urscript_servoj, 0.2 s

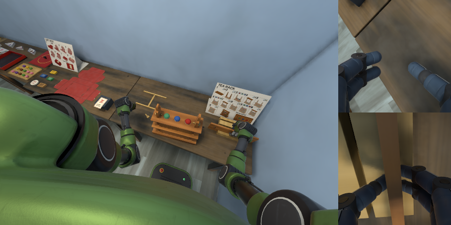R joints 17 13 73 13 -48 160, 589 -358 828, -1 0 -100, -100 4 1, 6, tips 0 -11 144, 12 12 146, -12 12 146. L joints 37 3 95 17 -75 84, 463 536 893, 6 54 -84, 66 -65 -38, 36, tips 0 27 145, 12 -26 146, -12 -26 146. Torso joints 730. Base. Camera 98 22 1720, 48 17 -86, 33 -94 0
servoj([0.2989, 0.2187, 1.2826, 0.2224, -0.8353, 2.7882]) # right
rq_move(243) # right
set_thumb([0.000, -0.011, 0.144]) # right
set_index([0.012, 0.012, 0.146]) # right
set_middle([-0.012, 0.012, 0.146]) # right
servoj([0.6399, 0.0509, 1.6514, 0.2945, -1.3131, 1.4669]) # left
rq_move(182) # left
set_thumb([0.000, 0.027, 0.145]) # left
set_index([0.012, -0.026, 0.146]) # left
set_middle([-0.012, -0.026, 0.146]) # left
set_torso([0.730])
set_base([0.000, 0.000, 0.0000])

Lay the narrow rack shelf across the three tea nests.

servoj([0.2988, 0.2085, 1.3594, 0.2106, -0.8983, 2.8067]) # right
rq_move(255) # right
set_thumb([0.000, 0.013, 0.130]) # right
set_index([0.012, -0.009, 0.136]) # right
set_middle([-0.012, -0.008, 0.136]) # right
servoj([0.6410, 0.0502, 1.6523, 0.2953, -1.3131, 1.4659]) # left
rq_move(183) # left
set_base([0.000, 0.000, 0.0002])
